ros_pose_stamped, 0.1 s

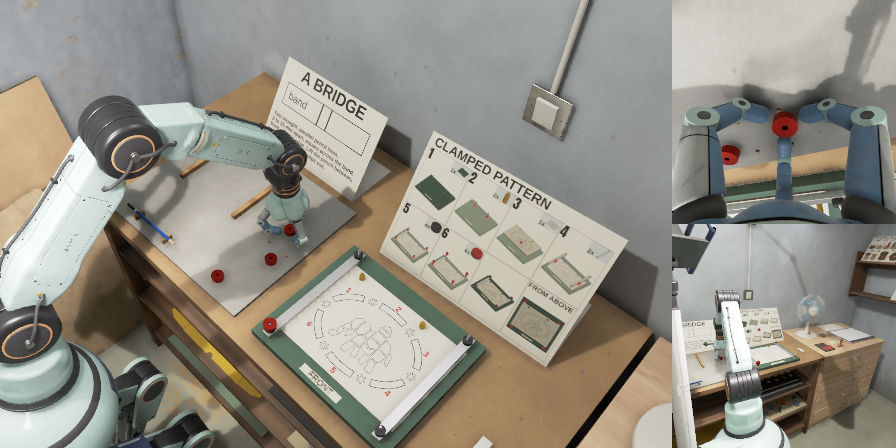R 513 -73 10, 1 0 -100, 72 -70 1, 37, tips 0 -27 132, 23 13 133, -23 14 133. Base. Camera -45 -781 1147, 44 45 -78, 72 -70 1
pose: {position: {x: 0.5131, y: -0.0733, z: 0.0103}, orientation: {x: 0.921, y: 0.391, z: 0.004, w: 0.003}}
gripper: {position: 0.0375}
thumb: {thumb_x: 0.0000, thumb_y: -0.0265, thumb_z: 0.1323}
index: {index_x: 0.0233, index_y: 0.0135, index_z: 0.1326}
middle: {middle_x: -0.0230, middle_y: 0.0137, middle_z: 0.1326}
base: {forward: 0.0000, left: 0.0000, turn_left: 0.000}

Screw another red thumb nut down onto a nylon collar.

pose: {position: {x: 0.5131, y: -0.0733, z: 0.0105}, orientation: {x: 0.921, y: 0.390, z: 0.004, w: 0.003}}
gripper: {position: 0.0281}
thumb: {thumb_x: 0.0000, thumb_y: -0.0215, thumb_z: 0.1323}
index: {index_x: 0.0199, index_y: 0.0110, index_z: 0.1326}
middle: {middle_x: -0.0196, middle_y: 0.0111, middle_z: 0.1326}
